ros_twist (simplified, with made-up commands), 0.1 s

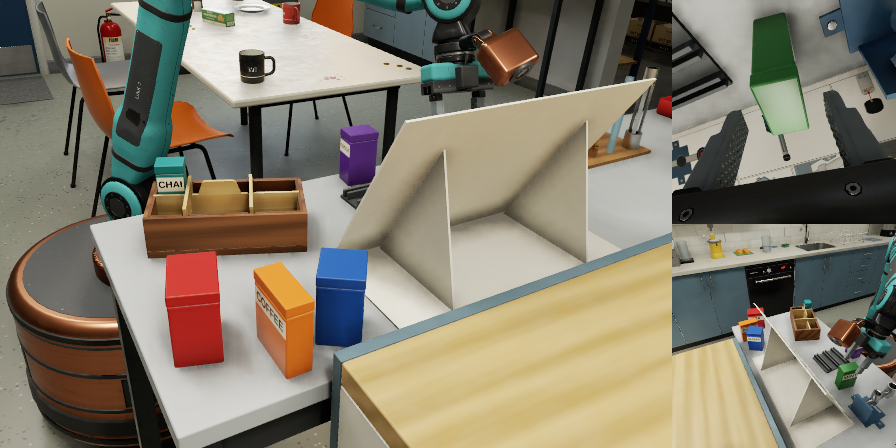R 842 -129 967, 22 -29 -93, 79 62 0, 60. Base. Camera 951 -1110 1334, -27 83 -49, 94 33 3

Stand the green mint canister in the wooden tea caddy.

twist: {linear: {x: 0.013, y: -0.015, z: -0.054}, angular: {x: 0.00, y: 0.00, z: 0.00}}
gripper: {position: 0.060}
cmd_vel: {linear: {x: 0.000, y: 0.000}, angular: {z: 0.00}}
